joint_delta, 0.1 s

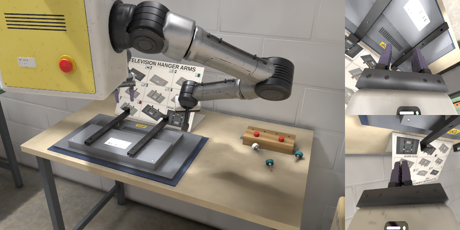R joints 34 65 -81 125 2 -48 72, 404 -255 958, 65 22 -73, -31 95 0, 4. L joints 69 20 -98 106 81 -76 113, 372 -7 1002, -24 -11 -97, -45 89 1, 48. Torso joints 503. Base. Camera -749 -486 1531, 87 22 -45, 24 -97 -1

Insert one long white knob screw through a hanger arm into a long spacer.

R404499522516262600572496 L491435521454517508554500 B500500500
